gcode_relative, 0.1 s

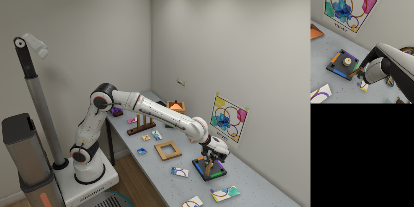R 573 -421 143, 0 -2 -100, 95 -32 0, 2, tips 22 49 176, 23 81 178, 9 64 89, -14 61 79, -31 60 72. Base. Camera -94 -799 903, 53 68 -51, 80 -60 2

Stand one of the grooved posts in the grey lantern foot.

G91 G1 X0.0 Y0.0 Z0.0 A0.0 B0.0 C0.0 S3.8
M100 (thumb) -0.5 -1.2 0.2
M100 (index) -0.8 1.6 0.3
